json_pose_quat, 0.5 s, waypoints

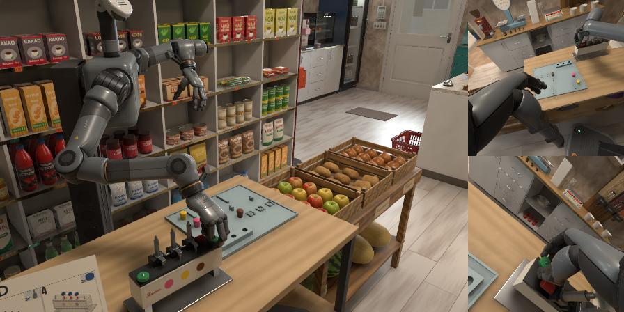R 353 -653 995, -1 -1 -100, 61 -79 0, 20, tips 18 29 123, 25 66 124, 6 66 124, -13 41 65. L 320 -35 1219, -37 -12 -92, -69 69 19, 96, tips 17 13 122, 29 -106 123, 6 -107 125, -18 -107 121. Base. Camera 264 -1511 1616, 15 90 -40, 99 -17 0
{"right": {"position": [0.353, -0.653, 0.995], "rotation": [0.002, 0.946, 0.324, -0.004], "gripper": 0.020, "thumb": [0.018, 0.029, 0.123], "index": [0.025, 0.066, 0.124], "middle": [0.006, 0.066, 0.124], "ring": [-0.013, 0.041, 0.065]}, "left": {"position": [0.320, -0.035, 1.219], "rotation": [0.195, 0.390, -0.900, -0.020], "gripper": 0.096, "thumb": [0.017, 0.013, 0.122], "index": [0.029, -0.106, 0.123], "middle": [0.006, -0.107, 0.125], "ring": [-0.018, -0.107, 0.121]}, "base": [0.000, 0.000, 0.000]}

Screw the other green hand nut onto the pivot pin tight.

{"right": {"position": [0.354, -0.655, 0.996], "rotation": [0.002, 1.000, -0.001, -0.002], "gripper": 0.004, "thumb": [0.019, 0.051, 0.116], "index": [0.024, 0.056, 0.121], "middle": [0.006, 0.056, 0.120], "ring": [-0.013, 0.040, 0.059]}, "base": [0.000, 0.000, 0.001]}
